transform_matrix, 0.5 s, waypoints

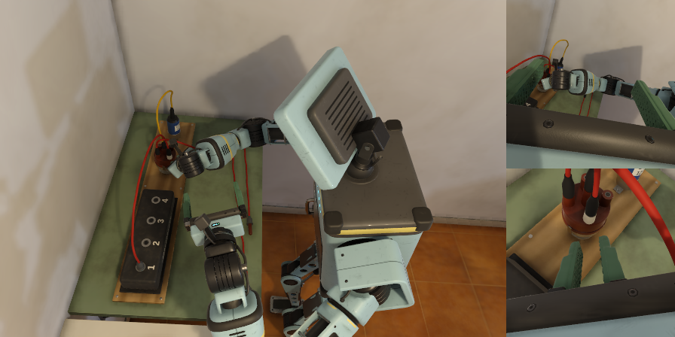R 575 -300 167, 37 -63 -68, -63 -71 31, 22. L 405 100 535, 21 -97 -7, -96 -22 19, 110. Base. Camera 359 615 1266, -5 -63 -77, -100 -2 9
right matrix: 0.680 -0.631 0.375 0.575 -0.311 -0.710 -0.632 -0.300 0.664 0.313 -0.679 0.167; gripper: 0.022
left matrix: 0.205 -0.956 0.211 0.405 -0.027 -0.221 -0.975 0.100 0.978 0.194 -0.072 0.535; gripper: 0.110
base: 0.000 0.000 0.000

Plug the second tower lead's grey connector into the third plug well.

right matrix: 0.909 -0.277 0.312 0.524 0.036 -0.694 -0.720 -0.334 0.416 0.665 -0.620 0.205; gripper: 0.038
left matrix: 0.206 -0.955 0.212 0.406 -0.028 -0.222 -0.975 0.100 0.978 0.195 -0.072 0.534
